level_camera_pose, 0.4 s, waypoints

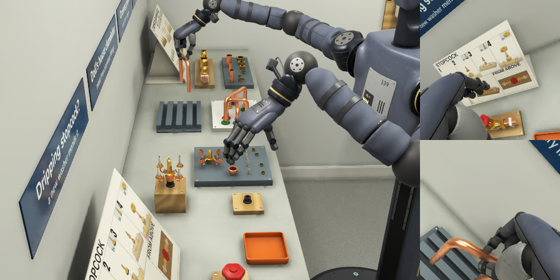R -104 674 1871, -7 100 -1, -96 -7 -26, 3, tips 15 34 125, 17 58 126, 6 45 63, -10 43 56, -22 41 51. L 92 604 1036, 0 100 0, 94 0 35, 96, tips 15 12 123, 21 -106 124, 4 -106 125, -13 -107 122, -28 -104 102. Camera 933, 0 49 87, 100 1 0
R474668718493600499404493474003t500500500i500500500m500500500r500500500l500500500 L523651509500600500594500535096t500500500i500500500m500500500r500500500l500500500

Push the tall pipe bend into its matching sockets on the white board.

R496667720495600497415494448000t503513496i502487495l501499500
